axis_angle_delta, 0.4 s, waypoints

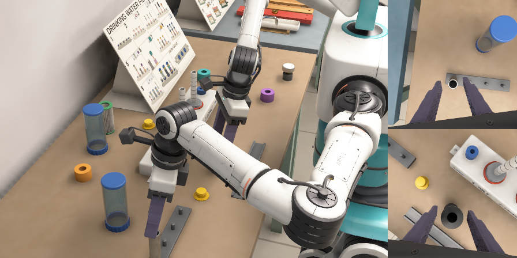R 377 81 931, 18 10 -98, 51 -86 0, 67. L 409 449 989, 19 6 -98, 27 -96 0, 48. Base. Camera 51 1238 1807, 27 -78 -56, -95 -32 0

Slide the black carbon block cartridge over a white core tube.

right position: 0.0 0.0 -0.1; rotation: 0.46 -0.82 0.35 0.1; gripper: 2.7
left position: 0.0 0.0 0.0
base: 0.0 0.0 0.0
